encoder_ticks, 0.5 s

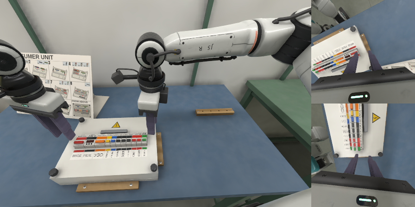R joints 109 30 -102 106 -75 83 9, 418 -98 121, 0 0 -100, 91 -42 0, 39. L joints 102 41 -95 99 99 -91 27, 473 192 121, 1 0 -100, 50 86 1, 40. Torso joints 347. Base. Camera 150 -25 473, 71 -23 -67, -30 -95 0
3290,2391,887,3258,1197,2996,2146,39,3205,2519,967,3170,3170,1008,2351,40,347,0,0,2048

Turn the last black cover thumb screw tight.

3259,2395,944,3337,1177,3023,1583,39,3249,2593,930,3297,3199,1027,3068,40,347,0,0,2048
